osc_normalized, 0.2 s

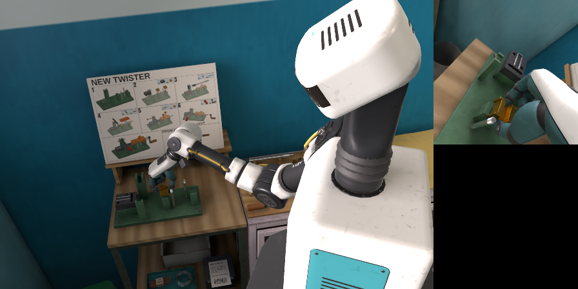R 559 -339 85, 0 0 -100, 87 49 0, 13, tips 15 27 124, 15 66 125, 7 45 63, -10 43 56, -22 42 51. Base. Camera 9 400 911, 34 -73 -59, -93 -37 -7

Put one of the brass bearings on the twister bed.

[0.005, -0.001, -0.010, -0.002, -0.006, 0.000, 1.00, 0.000, 0.000, 0.000, 0.000, 0.000, 0.000, 0.000, 0.000, 0.000, 0.000, 0.000, 0.000, 0.000, 0.000, 0.000, 0.000, 0.000, 0.000]
